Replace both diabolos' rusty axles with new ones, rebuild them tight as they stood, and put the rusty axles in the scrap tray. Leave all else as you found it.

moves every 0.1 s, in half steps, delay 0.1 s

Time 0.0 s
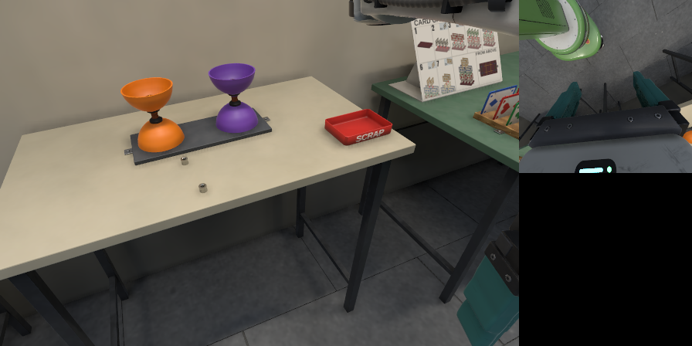C537 R549558280500600500400500501094e538510361

hold
R500494500
R500480500e500480500
R500464500e500464500
R501458498e500458500
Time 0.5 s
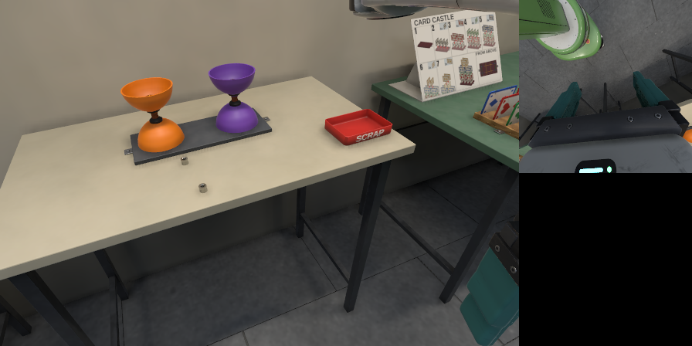C537 R549555280500600500400500501094e538508361

R500466500e500464500
R500480500e500478500
hold
hold
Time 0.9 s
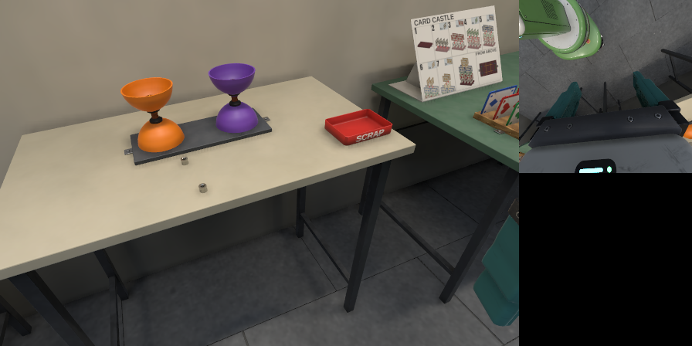C537 R549549280500600500400500501094e538501361

hold
Re502510496
Re503526497
hold
Re502514496
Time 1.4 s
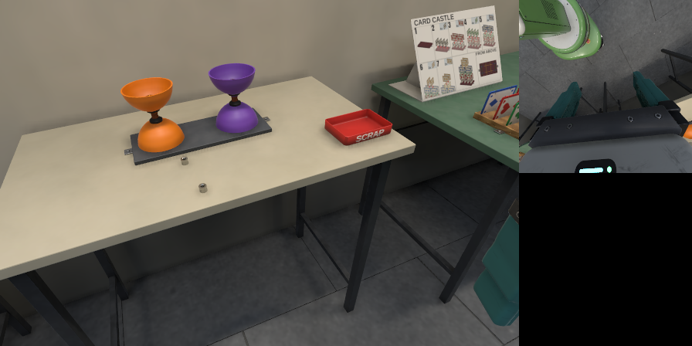C537 R549549280500600500400500501094e538503361

R500498500
hold
hold
hold
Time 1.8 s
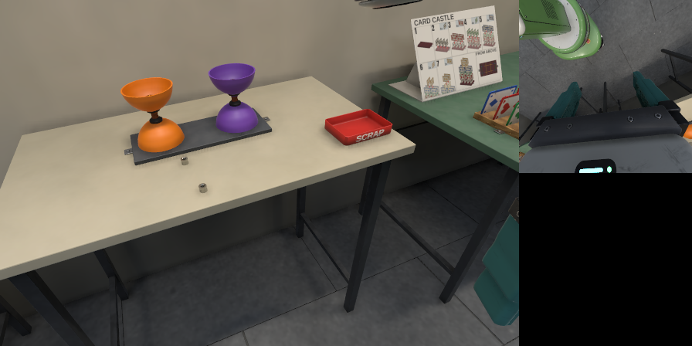C537 R549549280500600500400500501094e538505361

B503504506
B510512517
B519521529
B526529541
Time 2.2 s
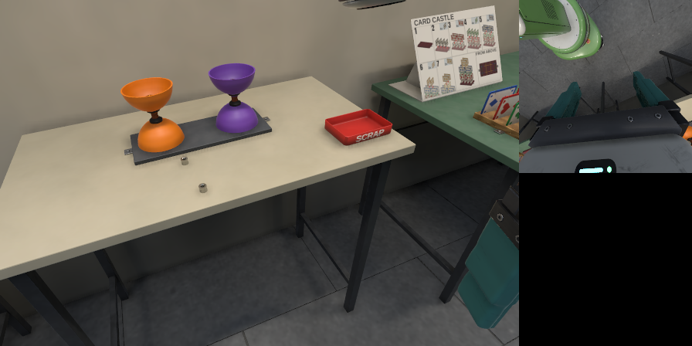C537 R544549281500600500400500497094e533505361

B530536551
B533541557
B535543560
B536543560
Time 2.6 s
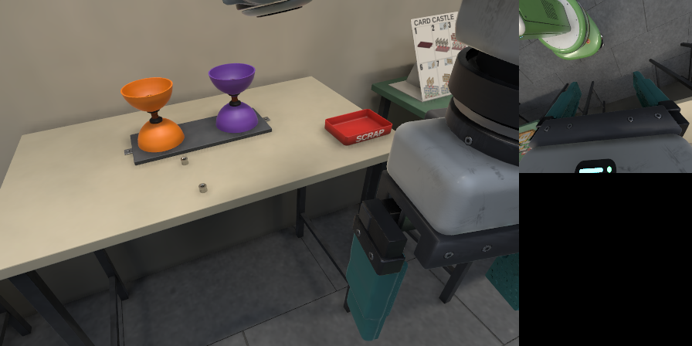C537 R524549281500600500402500481094e503505358

B534540556
B529535549
B523528539
B516519527
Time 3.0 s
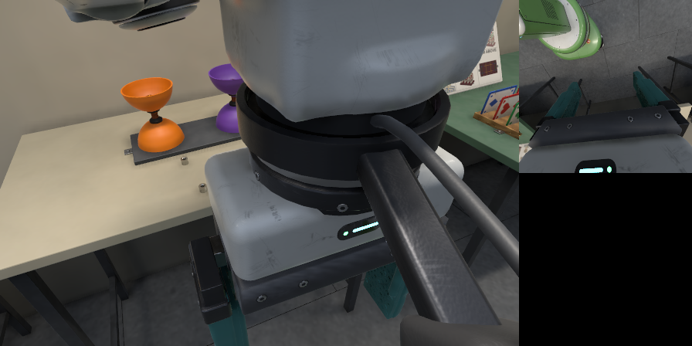C537 R504549277500600500406500465094e469505350

B508509513
hold
hold
hold
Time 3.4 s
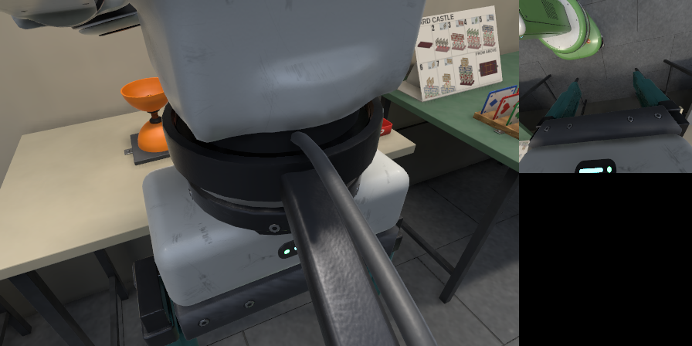C537 R500549276500600500407500462094e459505346

hold
hold
R485500513500506500460e495480522 B500500500
R468500527500516500460e491470549
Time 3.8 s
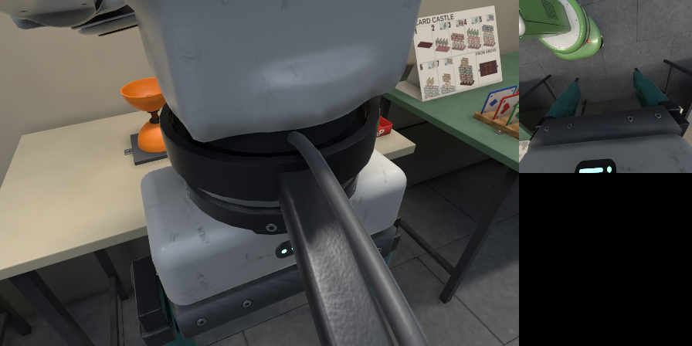C537 R499549276500600500407500462094e459505346

R447498549500526500460e494478576
R435498561500532500500
R426498572500536500460
R426498576500538500461
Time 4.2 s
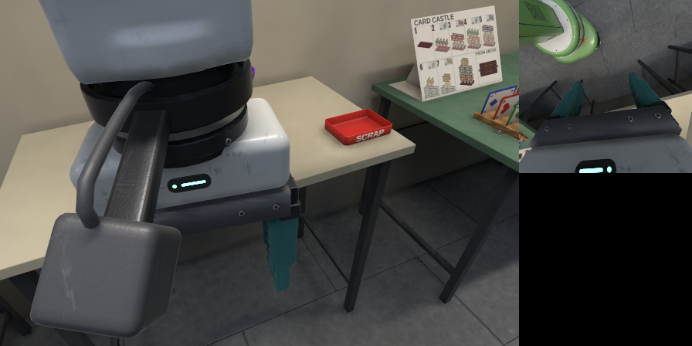C537 R487549287500600500402500482076e458501361

R427498579500538500500
R428500582502538501500e523488600
R430498582502538501500e526470597
R433498584500540500500e532474589
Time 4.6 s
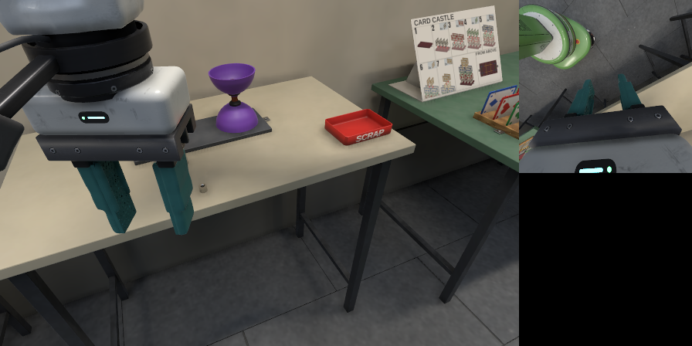C537 R471548304500600500401500510042e462500383

R436498587500540500500e538488590
R438500588500538500500e542498583
R440498589502538501500e541500569
R443498591502538501500
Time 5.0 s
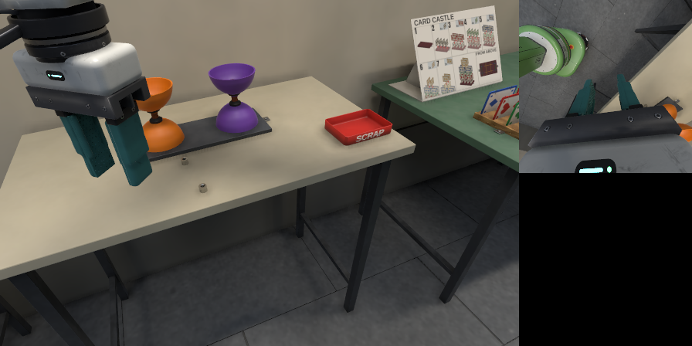C537 R457548323500600500408500539042e469496402

R445498592500538500500
R448498595500538500500
R450498596502538501500
R454498598502540501500
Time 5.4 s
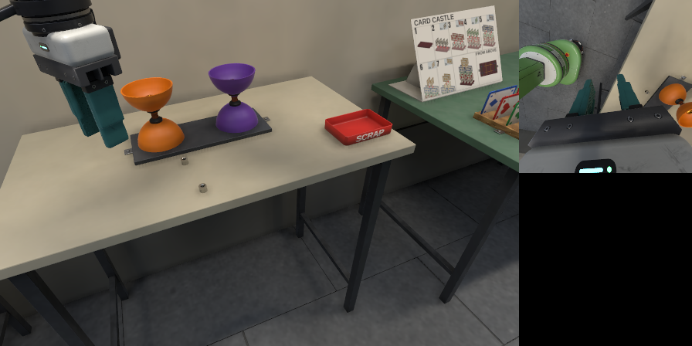C537 R446548343500600500423500563042e479496416

R455498598500540500500
R457498599500538500500
R462498599502538501500e538506533
R465498601502538501500e537506530
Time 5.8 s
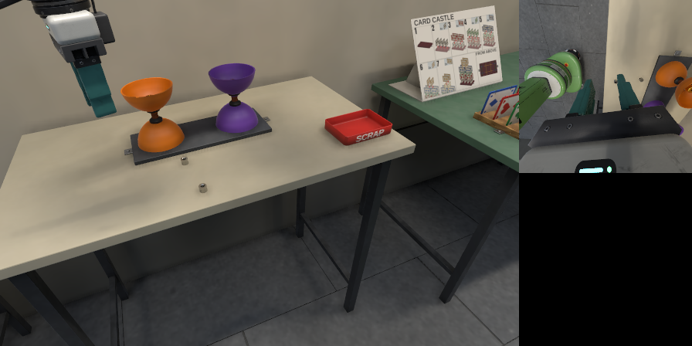C537 R436548364500600500444500583042e489495426

R467500602500538500500e539496531
R468500604500538500500e536492527
R473498604502538501500e533496524
R476498606502538501500e528496519
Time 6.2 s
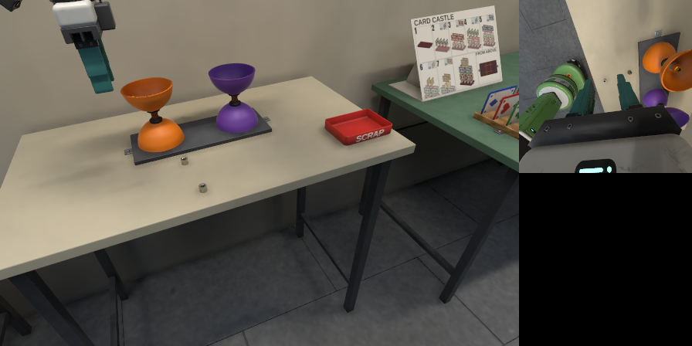C537 R429548387501600500470501595042e496495432

R479498605502540501500e524500515
R483498606500540500500e522496514
R487500606500538500500e518494513
R489498607502538501500e517498510
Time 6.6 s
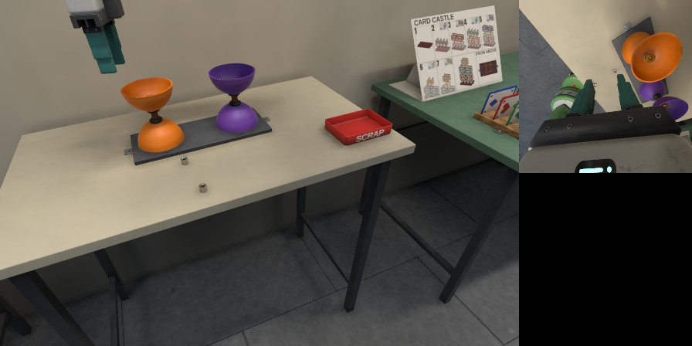C537 R425547409501600499499501600042e502495436

R491498603502538501500e516496507
R493500598502534501500
R498500578502526501500
R500500553502520501500
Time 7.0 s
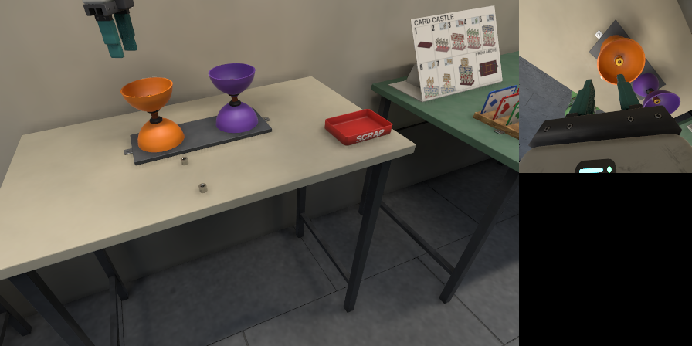C537 R423547431501600500525500597042e505494437

R499498526
R499498508
R500500500500500500500
hold
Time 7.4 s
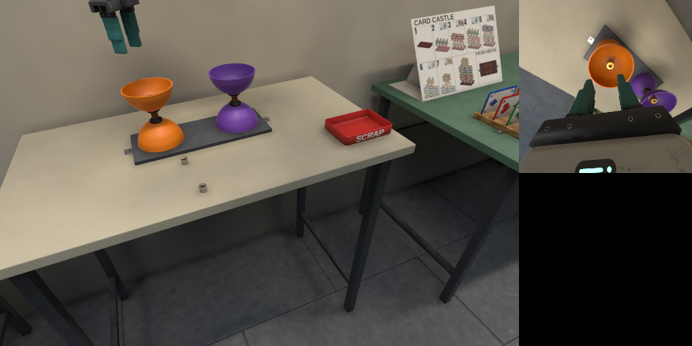C537 R423547436500600500532500595042e505493438

R500500500
R500498500
R502506501
R507524503
R511548505
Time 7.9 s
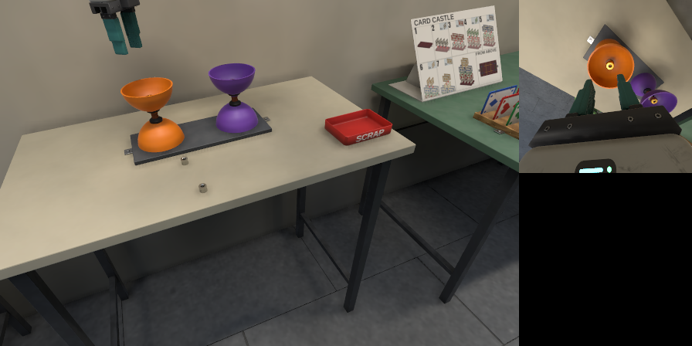C537 R423548436500600500532500595042e505493438

R515568507
R515582507
R511588505
R507584503
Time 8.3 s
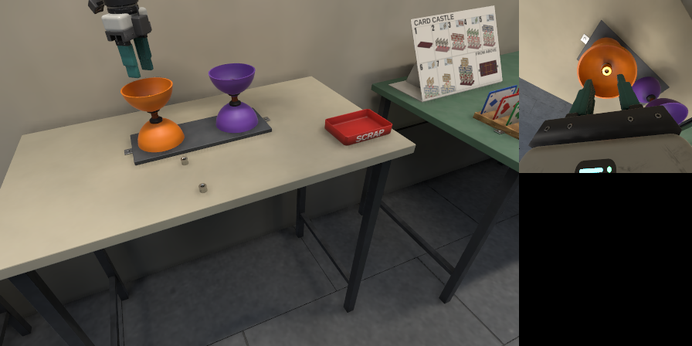C537 R426564438500600500532500595042e508501438

R504572502
R500554500
R500540500
R500526500
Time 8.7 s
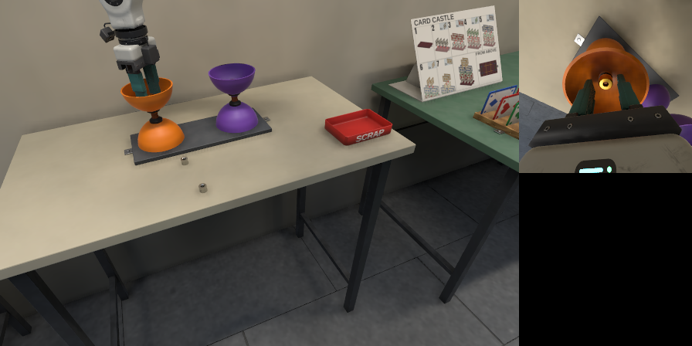C537 R426578438501600500532500595042e508509437

hold
hold
R500500500499500502460
R500500500500500500460
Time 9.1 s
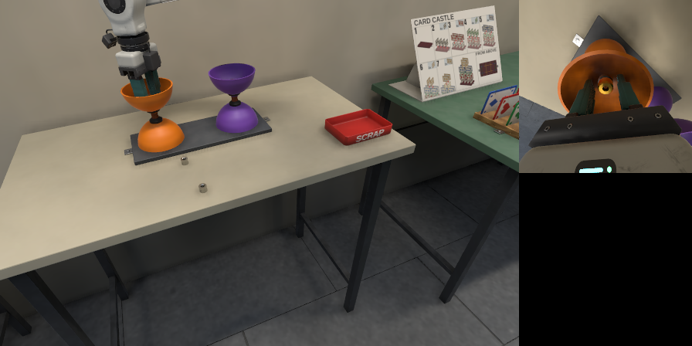C537 R426581438500600500532500595042e508510436

R501498498500500500460
R501498498500500500462
hold
hold
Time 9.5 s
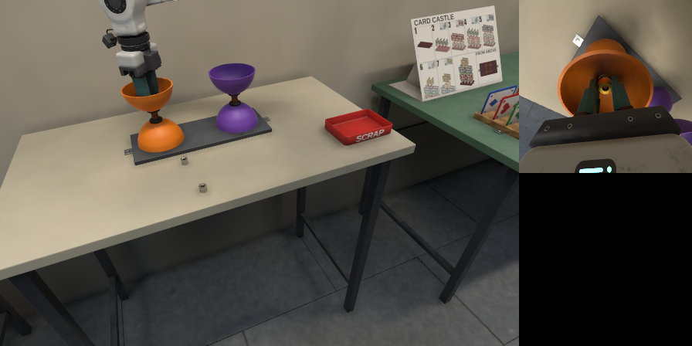C537 R426581438500600500532500595024e508510436

hold
hold
R500500500500456500500
R500500500500414500500
R500500500500396500500
